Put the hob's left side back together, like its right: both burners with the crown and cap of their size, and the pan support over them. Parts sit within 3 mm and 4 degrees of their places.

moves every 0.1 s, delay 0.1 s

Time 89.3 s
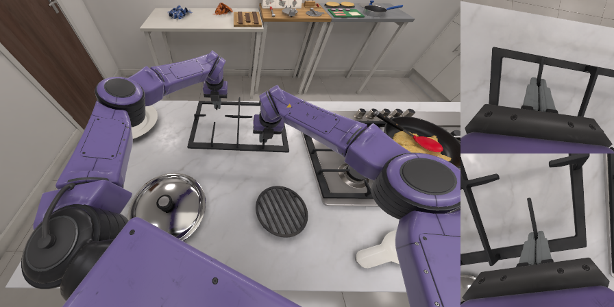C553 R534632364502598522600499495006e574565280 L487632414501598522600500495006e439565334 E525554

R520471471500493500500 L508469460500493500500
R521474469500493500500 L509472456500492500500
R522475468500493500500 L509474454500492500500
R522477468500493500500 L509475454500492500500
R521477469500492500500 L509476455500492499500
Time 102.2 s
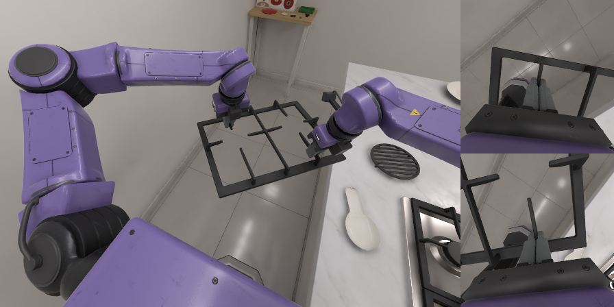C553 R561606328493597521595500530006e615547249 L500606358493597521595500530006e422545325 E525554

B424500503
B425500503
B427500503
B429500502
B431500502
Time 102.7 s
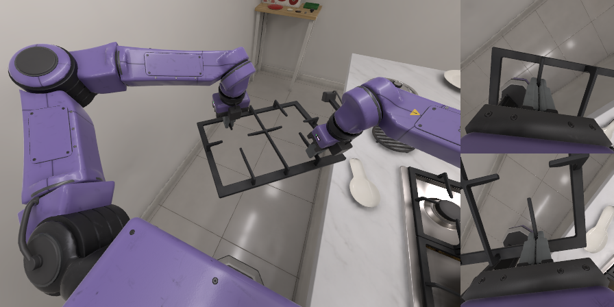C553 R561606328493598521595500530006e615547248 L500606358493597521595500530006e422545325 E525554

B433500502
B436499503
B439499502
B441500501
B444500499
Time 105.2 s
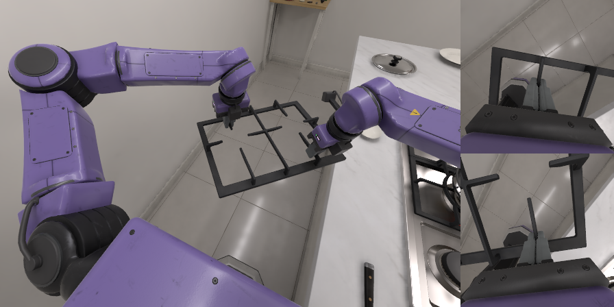C553 R561606328493598521595500530006e615547248 L500606358493597521595500530006e422545325 E525554

B500500499
B502500493
B506500483
B510500471
L503496498 B513500460
R503496498 B515499451
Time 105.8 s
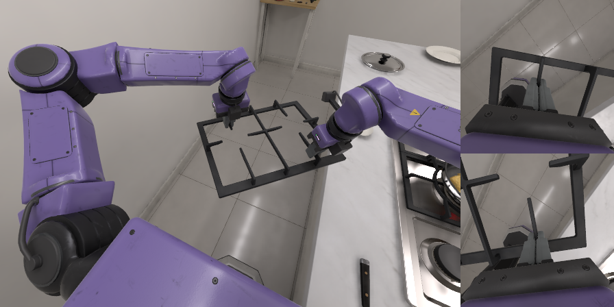C553 R561606328494598521595500530006e615547250 L500606358493597521595500530006e422545324 E525554

L503495497 B518499442
R501495496 B521499435
B524498428
R500495496 L501495497 B525498421
R501495497 B527498417
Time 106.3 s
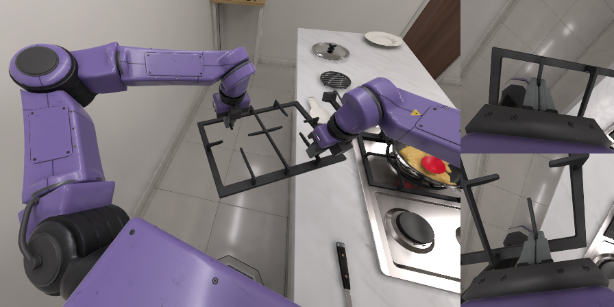C553 R562606328493597521595500530006e614547251 L500606358493597521595500530006e420545322 E525554

L502495497500500500500 B528498415
R501494496501500500500 B529498412
B528497411
B528497413
B527498416
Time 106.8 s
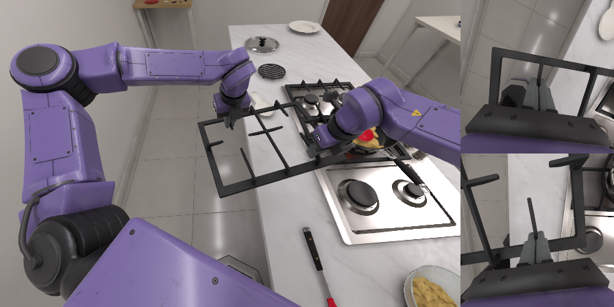C553 R562606328494598521595500530006e613547250 L500606358493597521595500530006e419545321 E525554

B526498421
B525498424
B523498428
B521498437
R499495496 B518499445
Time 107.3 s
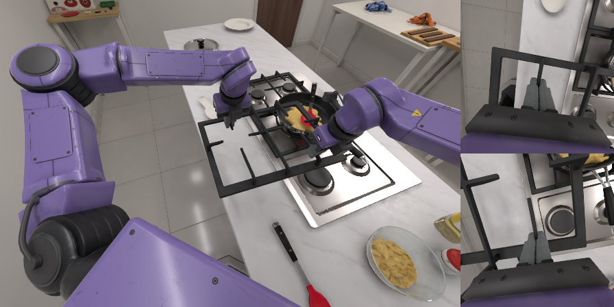C553 R562606328493598521595500530006e614547249 L500606358493597521595500530006e420545322 E525554

R498494496 B515499455
L496495496 B511499464
R496494497 B508499474
B505499485
R497494497 L496494497
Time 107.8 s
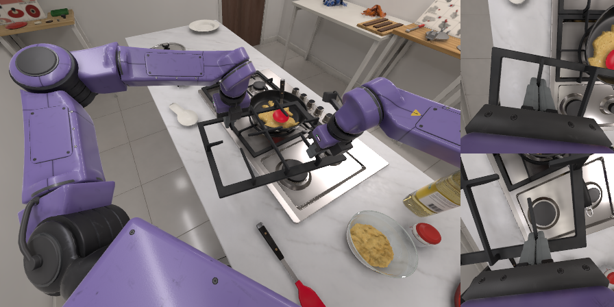C553 R561606328493598521595500530006e614547248 L500606358493597521595500530006e422545325 E525554

hold
hold
hold
R500495497
L500495497
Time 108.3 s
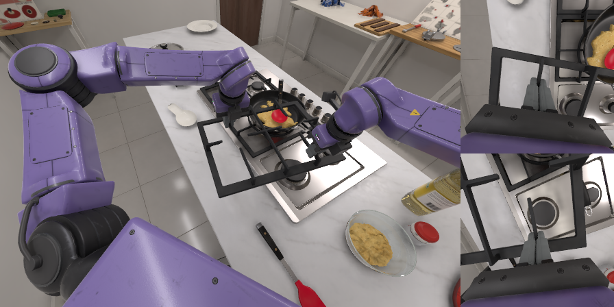C553 R561606328493597521595500530006e615547248 L500606358493597521595500530006e423545325 E525554

hold
hold
hold
R502496493501499500500 L501496491500499500500 B500500500
R505498489501498500500 L503498485500498500500
R510501482501497500500 L507501474500496500500
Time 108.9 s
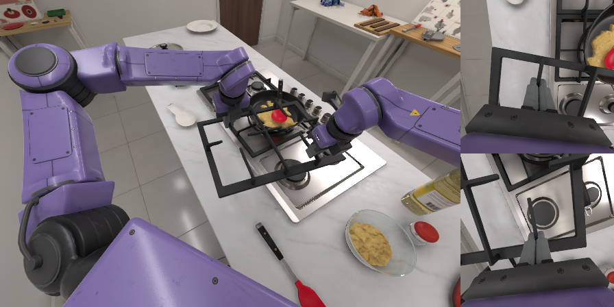C553 R561606328493597521595500530006e615547248 L500606358493597521595500530006e423545325 E525554

R515503475501495500500 L510504465500495500500
R520506468500494500500 L514507453500493500500
R524508462500492500500 L517509444500492500500
R527511457500491500500 L519511437499491500500
R527513455500491500500 L520514435499491500500
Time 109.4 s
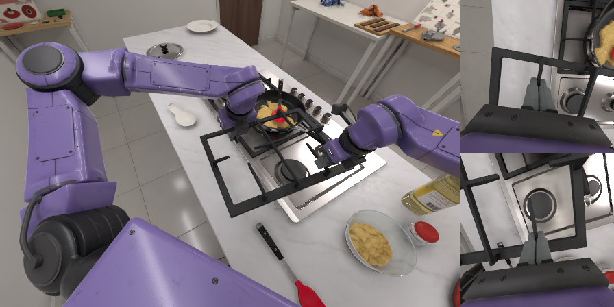C553 R568610319492597522593500537006e621549239 L504610345492597521593500538006e426545326 E525554

R524518459499492500500 L518518440499492500500
R520524466499493500500 L515524450499493500500
R513530478 L509531466
R506535487 L504536481499497500500
R502538494499499499500 L501539491
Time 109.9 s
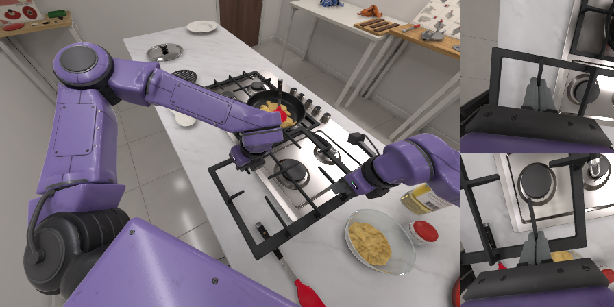C553 R577619305489597521588500548006e628556223 L511619323489597520588500548006e437547331 E525554

R500539497 L500540496
R504537500 L504538500
R511533504 L510534504500500500500
R523522510 L522522510
R533510517 L533510516
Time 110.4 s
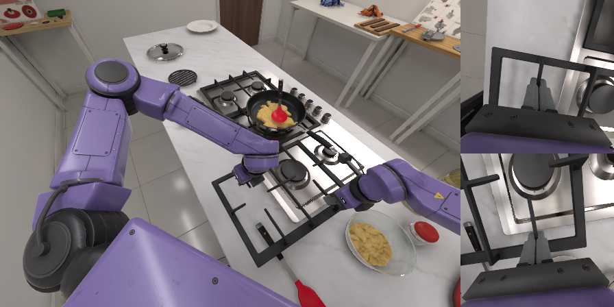C553 R580637304489597520588500548006e629562224 L514637322489598519587500548006e443556333 E525554

R541500521 L541500521
R543495523 L543496523
R543494523 L543495523
R543494523 L543494523
R543494523 L543494523
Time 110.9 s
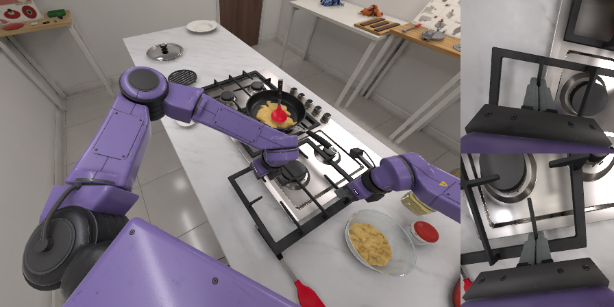C553 R595641313489597519587501549006e628563226 L529641330489598519587501549006e456559333 E525554

R543494523 L543494523
R542494523 L542494524
R539495522 L539495523
R532496522 L532496523
R525498521 L525498522
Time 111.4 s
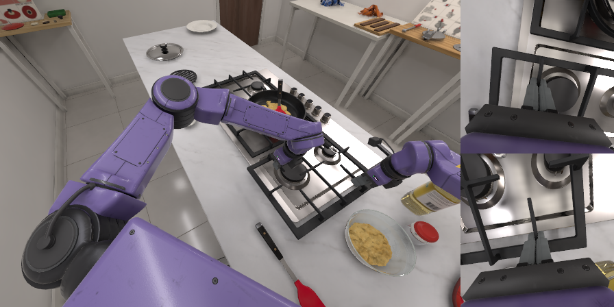C553 R613641323488597519587501549006e627564231 L547641340489598519587501548006e472563330 E525554

R518499521 L518500522
R514500521 L513500521
R509500518 L509500518
R506499514 L506499514
R503497507
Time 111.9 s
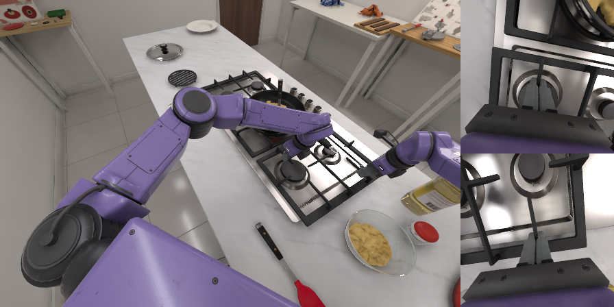C553 R621643332489597519587501549006e624567240 L555643350489598519587501549006e481567326 E525554

hold
hold
L498493498
hold
hold
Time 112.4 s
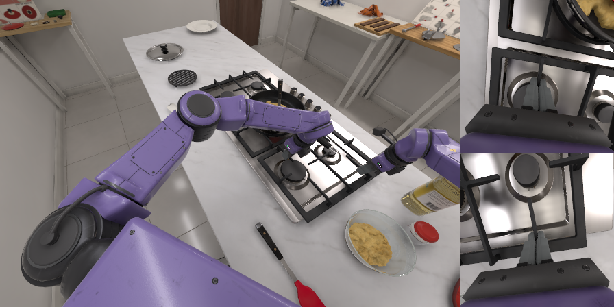C553 R623644335489597520587500549006e623567243 L556644352489598519587500549006e482568326 E525554

R497496501 L496496501
R494498503 L494498503
R491500506 L491500507
R490501508 L490502508
R491501507501500499500 L491502508501500500500
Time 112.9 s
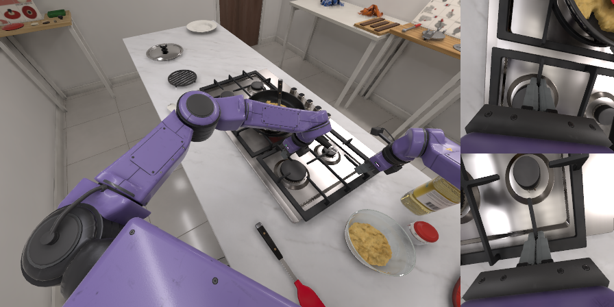C553 R621645336489597520588500548006e622568244 L555645354489598519587500548006e481569326 E525554

R494502505 L494502505
R496502502 L496502502
R497502500 L497503500
R498502499 L497502499
R498501499 L497501499
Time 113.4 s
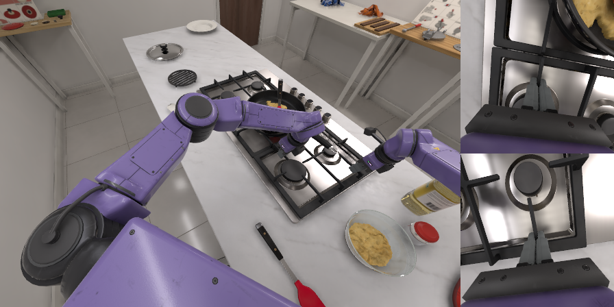C553 R620649339489597520588500548006e620570247 L553648357489597520588500548006e481570327 E525554

hold
R498496498500500499500 L498497498
R499495497
hold
hold
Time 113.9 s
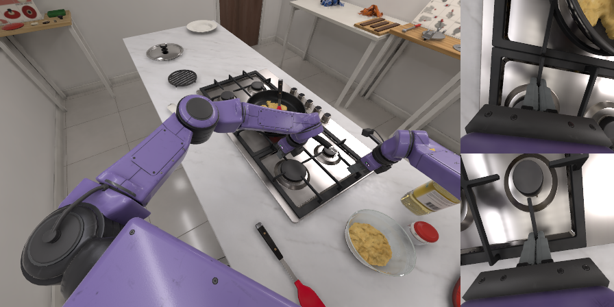C553 R619650340489597521588499548006e620571248 L553650357489597520588500548006e481571327 E525554

R499494498500500500500 L499495498
hold
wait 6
R498498498500500500522 L498498498500500500522
hold
hold
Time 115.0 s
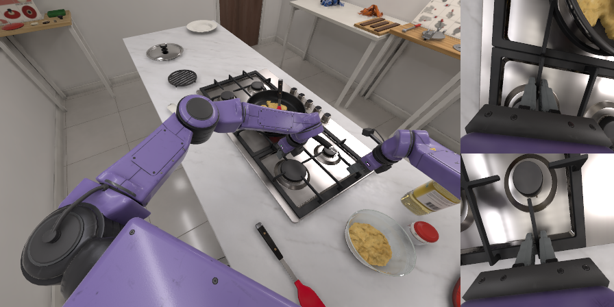C553 R619649340489597521588500548027e620571248 L553650358489597520588500548026e481571327 E525554

hold
R501501500 L500501500500500500500
R501495500500500499500 L501495501
R500485499 L500485500501500500500
R499471499500500499500 L499471499
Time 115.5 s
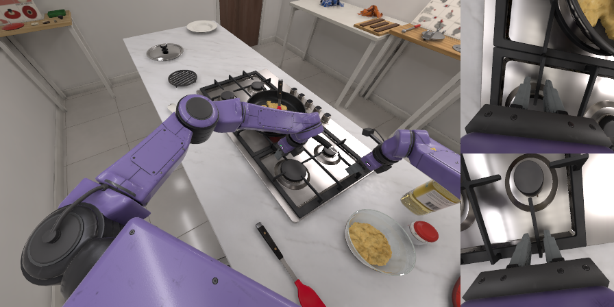C553 R619649340489597521588499548028e620571248 L553649357489597520588500548028e481571327 E525554

R499460499 L499461499
R499453500 L499454499
R499450500 L499450499
R498449498 L498449498
R497449494500500501500 L495449496
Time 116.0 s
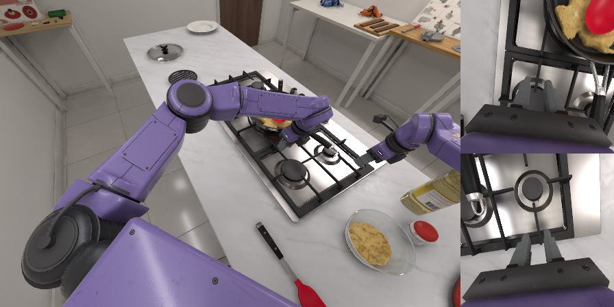C553 R619632340490597521588499548028e621563246 L553632357489597521588499548028e479563328 E525554

R492451484502500502500 L486452489502500501500
R487456475503500502500 L478456482503500502500
R482465467504500503500 L470465475505500503500
R481473465504500503500 L469473474505500504500
R484483470503500503500 L473483478504500503500
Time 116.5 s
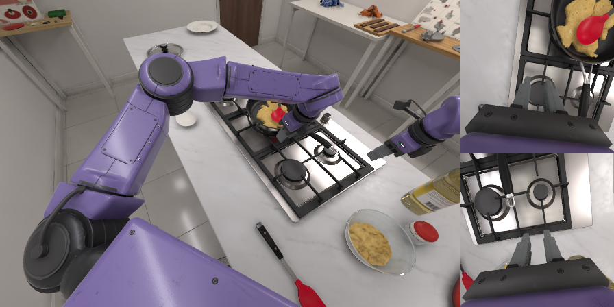C553 R615614332488596524588499548028e624555236 L546614352488596525588499548028e472550328 E525554

R488489478502500502500 L481489485503500503500
L489495492
hold
hold
R500500500
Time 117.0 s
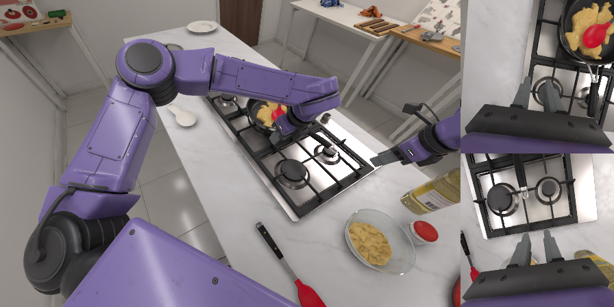C553 R611610325486595527588499548028e627555226 L540610347485595528588499548028e465544328 E525554

hold
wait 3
R500500501 L501501502
R501501502 L501502503
hold
hold
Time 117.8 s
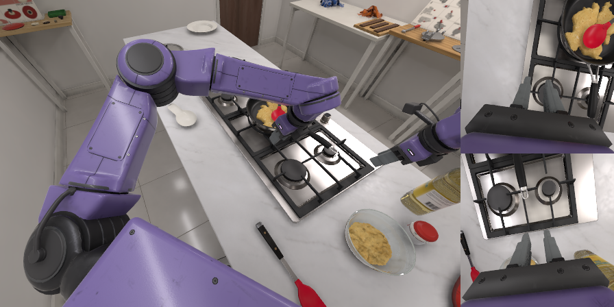C553 R612610325486595527588500548028e627555227 L540611347485595528588500548028e466544328 E525554

hold
hold
hold
hold
hold
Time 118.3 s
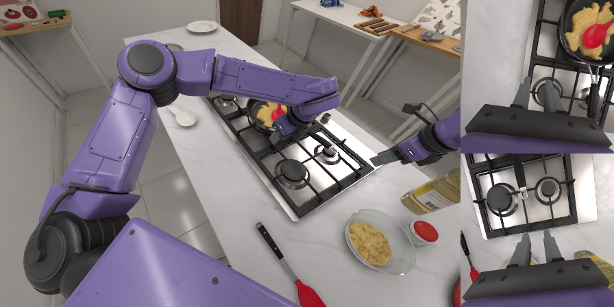C553 R612610325486595527588500548028e627555227 L540611347485595528588500548028e466544328 E525554

hold
hold
hold
